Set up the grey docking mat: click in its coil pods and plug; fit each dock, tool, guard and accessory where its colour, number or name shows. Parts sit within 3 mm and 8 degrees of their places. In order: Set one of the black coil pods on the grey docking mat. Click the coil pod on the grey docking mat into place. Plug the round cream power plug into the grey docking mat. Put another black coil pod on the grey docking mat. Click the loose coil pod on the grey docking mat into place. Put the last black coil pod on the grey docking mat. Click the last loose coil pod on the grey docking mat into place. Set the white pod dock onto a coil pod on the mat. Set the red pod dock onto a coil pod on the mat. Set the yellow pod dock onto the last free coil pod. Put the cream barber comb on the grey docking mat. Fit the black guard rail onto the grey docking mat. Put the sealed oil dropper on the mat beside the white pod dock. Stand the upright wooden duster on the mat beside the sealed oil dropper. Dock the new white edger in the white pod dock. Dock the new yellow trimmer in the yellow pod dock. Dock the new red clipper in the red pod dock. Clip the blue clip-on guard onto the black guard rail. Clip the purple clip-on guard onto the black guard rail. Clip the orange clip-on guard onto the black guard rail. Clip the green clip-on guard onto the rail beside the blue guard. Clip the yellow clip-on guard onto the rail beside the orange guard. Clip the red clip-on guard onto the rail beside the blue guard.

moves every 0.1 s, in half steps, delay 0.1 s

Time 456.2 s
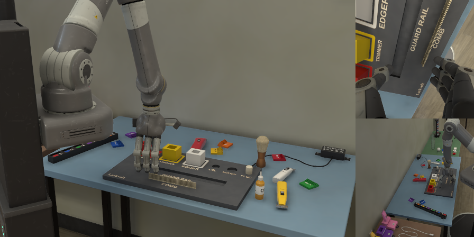C520 R476665606498600496486496401096t500434676i530553678m500553678r470553678e451501611

R453500542502482501500t500511500i500488500m500488500r500488500
R455500543502480501500t500511500i500488500m500488500r500488500
R455500543502480501500t500511500i500488500m500489500r500489500
R454500540502482501500t500512500i500495500m500495500r500495500
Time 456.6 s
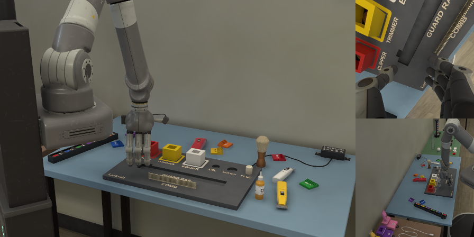C520 R465665615498600497501497400070t500446676i530539678m500538678r470539678e442500614

R454500540502482501500t500512500i500496500m500496500r500496500
R455500543502482501500t500512500
R455500543500482500500t500507500i500499500m500499500r500499500
R454502540500482500500t500502500i500497500m500497500r500497500
